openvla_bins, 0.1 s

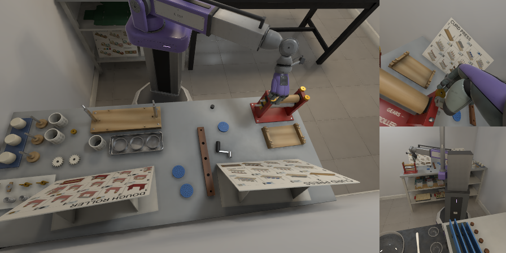R 395 -126 835, -7 43 90, 5 90 -43, 15, tips 14 29 122, 23 58 122, 5 60 123, -8 28 64, -17 31 56. Base. Camera 1705, 7 -43 -90

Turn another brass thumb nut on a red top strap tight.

128 128 128 126 136 145 0 128 128 128 128 128 128 128 128 128 128 128 128 128 128 128 128 128 128
